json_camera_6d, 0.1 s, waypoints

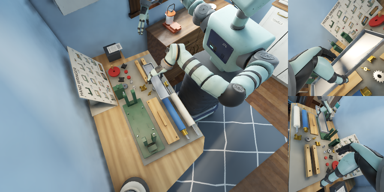R 3 -424 844, 5 45 89, -43 81 -39, 81, tips 13 -10 103, 18 89 104, 3 90 105. L 65 -95 770, 5 46 89, 92 -36 14, 55, tips 13 -5 105, 18 -72 105, 3 -72 105. Base. Camera 875, -6 -45 -89
{"right": {"position": [0.003, -0.424, 0.844], "rotation": [0.900, 0.364, -0.240, -0.432, 0.813, -0.389], "gripper": 0.081, "thumb": [0.013, -0.010, 0.103], "index": [0.018, 0.089, 0.104], "middle": [0.003, 0.090, 0.105]}, "left": {"position": [0.065, -0.095, 0.770], "rotation": [-0.383, -0.812, 0.441, 0.922, -0.362, 0.136], "gripper": 0.055, "thumb": [0.013, -0.005, 0.105], "index": [0.018, -0.072, 0.105], "middle": [0.003, -0.072, 0.105]}, "base": [0.000, 0.000, 0.000]}

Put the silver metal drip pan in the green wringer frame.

{"right": {"position": [0.004, -0.424, 0.844], "rotation": [0.900, 0.364, -0.240, -0.433, 0.814, -0.389], "gripper": 0.081, "thumb": [0.013, -0.010, 0.103], "index": [0.018, 0.089, 0.104], "middle": [0.003, 0.090, 0.105]}, "left": {"position": [0.005, 0.032, 0.710], "rotation": [-0.357, -0.823, 0.443, 0.932, -0.345, 0.111], "gripper": 0.040, "thumb": [0.014, -0.024, 0.103], "index": [0.017, -0.059, 0.104], "middle": [0.004, -0.065, 0.104]}, "base": [0.000, 0.000, 0.000]}
